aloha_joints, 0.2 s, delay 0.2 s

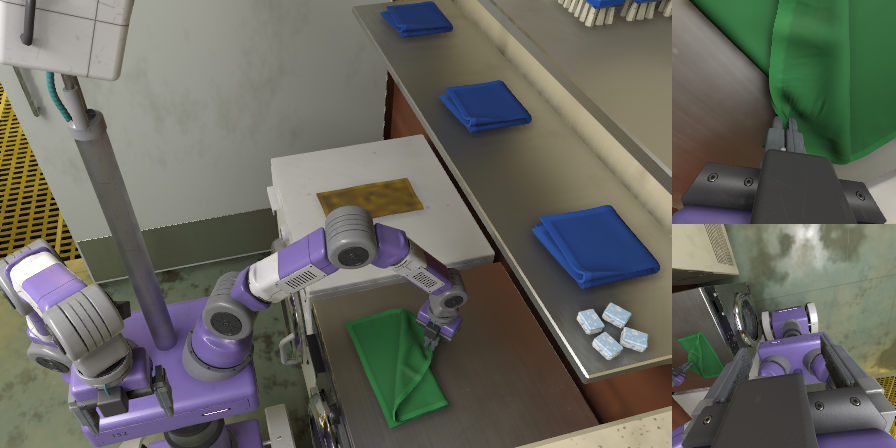R joints -62 29 -34 54 -2 111 30, 363 9 1302, 0 0 -100, 0 -100 0, 94. L joints 65 25 -20 95 4 44 -133, 97 627 865, -5 -4 -100, -76 -65 7, 6. Torso joints 202. Camera 835 198 2091, -69 17 -70, 25 97 0
[1.129, 0.436, -0.347, 1.665, 0.068, 0.767, -2.320, 0.07, -1.081, 0.512, -0.589, 0.940, -0.028, 1.945, 0.520, 1.00, 0.202]

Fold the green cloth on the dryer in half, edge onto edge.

[1.075, 0.312, -0.406, 1.748, 0.064, 0.805, -2.133, 0.07, -1.082, 0.513, -0.589, 0.939, -0.027, 1.946, 0.520, 1.00, 0.202]
